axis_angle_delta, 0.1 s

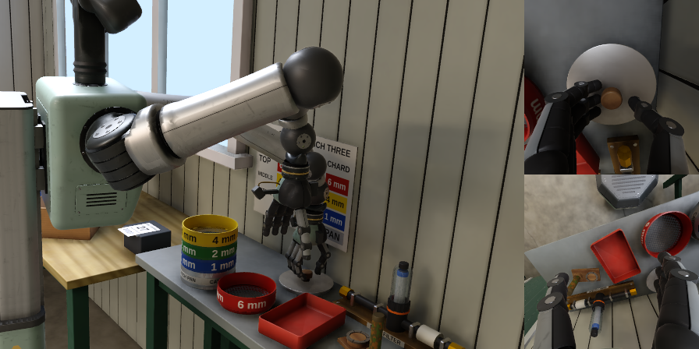R 456 -165 240, 0 0 -100, 0 100 0, 126, tips 0 -75 145, 23 74 147, 0 74 147, -23 74 147. L 644 55 44, 0 1 -100, 100 0 0, 39, tips 0 34 145, 23 -23 147, 0 -23 147, -23 -23 147. Base. Camera -155 -1244 720, 43 87 -26, 90 -43 6

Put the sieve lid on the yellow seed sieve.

right position: 0.0 0.0 0.0; rotation: -0.86 -0.51 -0.07 0.1
left position: 0.0 0.0 -0.5; gripper: 2.1; thumb: 0.0 -1.2 0.0; index: 0.0 0.9 0.0; middle: 0.0 0.5 0.0; ring: 0.0 0.8 0.0
base: 0.0 0.0 0.0
